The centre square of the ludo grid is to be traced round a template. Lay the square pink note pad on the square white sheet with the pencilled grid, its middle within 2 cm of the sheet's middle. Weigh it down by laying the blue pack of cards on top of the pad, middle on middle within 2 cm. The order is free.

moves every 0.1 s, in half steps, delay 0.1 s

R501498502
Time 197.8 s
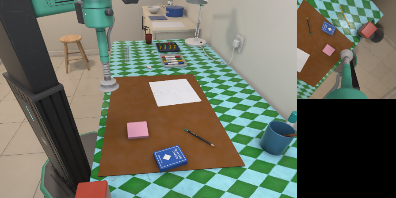C536 R477552337501600494437496423040e442431390

R500502508495496495500
R503510518489490489500
R503522532481486485500
R502536545477482484500
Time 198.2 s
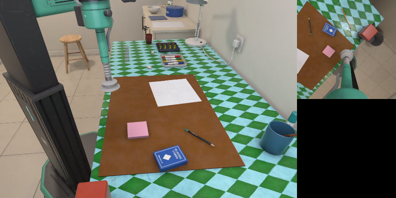C536 R477555340508599487441494419040e440428393

R502552553475478484500
R504566559475476484500
R505574561473474485500
R506576559473474487500
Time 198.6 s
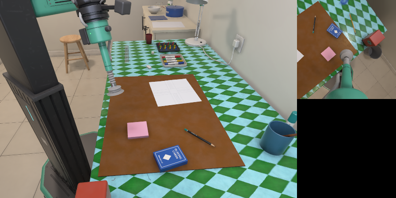C536 R477568352523593471455484412040e442431395

R506580559473474487500e546568479
R507580554473474487500e552586471
R508580550473474487500
R509582545471474487500
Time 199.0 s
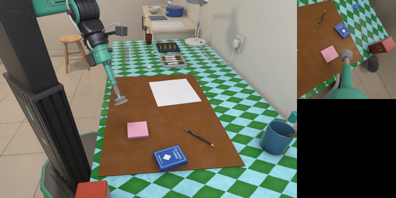C536 R478586364537584460471470409040e453449390

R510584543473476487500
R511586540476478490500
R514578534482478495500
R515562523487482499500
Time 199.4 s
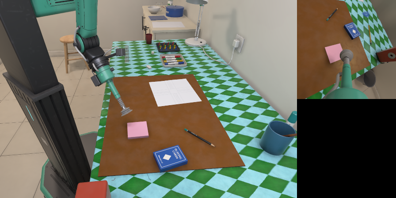C536 R481605372550574455484456411040e461477390

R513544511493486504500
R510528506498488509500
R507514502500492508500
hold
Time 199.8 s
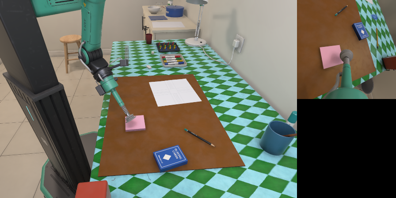C536 R483612374550575457494453412040e463484391

hold
R501500502
R500504515506498507500
R501508527512494513500
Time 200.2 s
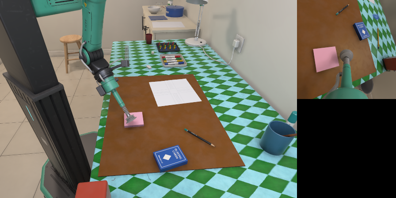C536 R483612375549577459496454411040e463483392

R501512535516492518500
R500520537516490520500
R500524537517490522500
R500528535517492522500
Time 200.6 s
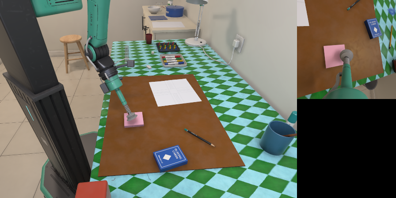C536 R483616382539587471508465407040e466479394

R505532526517494522500
R509536516517494522500
R513532503511496518500
R513528496507498510460
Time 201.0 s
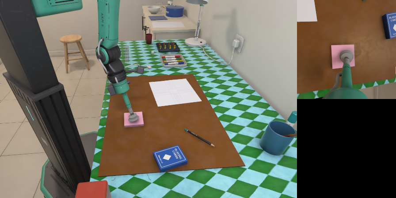C536 R485624386526595482516477404040e470479396

R509520495
R504510499
R502504499
hold
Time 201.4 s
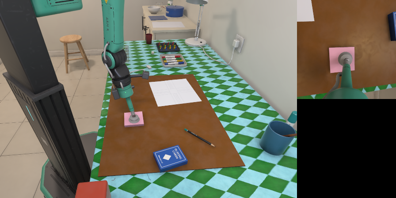C536 R486626385524596484517480404000e470481396

hold
hold
hold
R504490499
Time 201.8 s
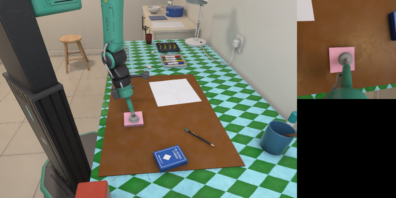C536 R486626385524596484517480404000e470481396

R504476501
R510458507493498490500
R517444518488494480500
R531432537485486475500
